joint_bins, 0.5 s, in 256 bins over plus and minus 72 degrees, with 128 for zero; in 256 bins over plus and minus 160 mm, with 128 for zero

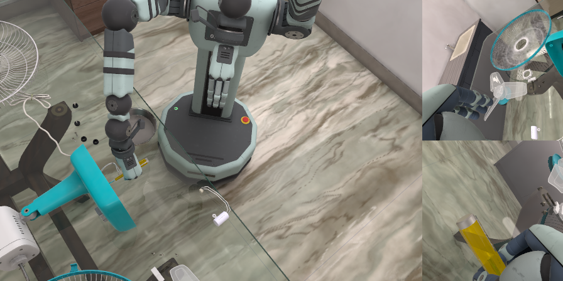R joints 123 15 10 84 4 -23 -57, 576 -232 52, -15 -28 -95, 70 65 -30, 0, tips 15 33 103, 15 39 103, 5 39 51, -9 36 47. L joints 157 -3 63 73 72 -36 -15, 484 -17 423, 0 0 -100, -100 0 0, 81, tips 13 10 103, 18 -89 104, 3 -89 105, -11 -90 102. Torso joints 637. Camera 1059 -27 1133, -51 3 -86, -13 99 11

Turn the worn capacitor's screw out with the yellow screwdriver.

113 102 118 94 143 85 128 0 127 128 128 128 128 128 128 128 128 128 128 128 128 128 128 128 128 128 128 255 128 128 128 128 128 128 128 128 128 128 128 128 128
